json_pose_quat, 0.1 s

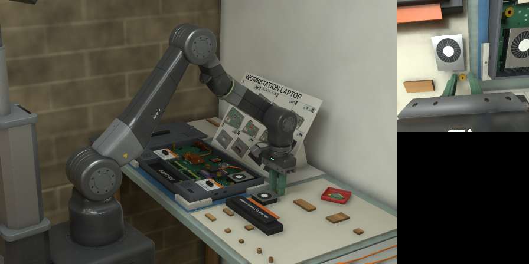R 619 -124 19, 0 0 -100, 11 99 0, 28. Base. Camera -621 -1328 827, 58 74 -34, 79 -61 1
{"arm": {"position": [0.619, -0.124, 0.019], "rotation": [0.002, -0.054, -0.999, -0.002], "gripper": 0.028}, "base": [0.000, 0.000, 0.000]}

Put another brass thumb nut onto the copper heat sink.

{"arm": {"rotation": [0.002, -0.055, -0.998, -0.001], "gripper": 0.000}}
